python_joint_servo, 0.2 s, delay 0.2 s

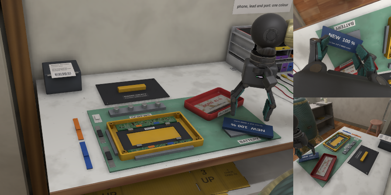R joints 121 61 74 122 -72 -91 -88, 597 -267 69, 0 0 -100, 54 84 1, 78. Torso joints 393. Camera -31 285 513, 82 -31 -47, -33 -94 5
arm.servo_j([2.107, 1.065, 1.283, 2.125, -1.261, -1.592, -1.543])
arm.gripper.move(0.078)
torso.move(0.393)

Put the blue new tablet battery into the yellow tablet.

arm.servo_j([2.083, 1.081, 1.304, 2.145, -1.267, -1.599, -1.933])
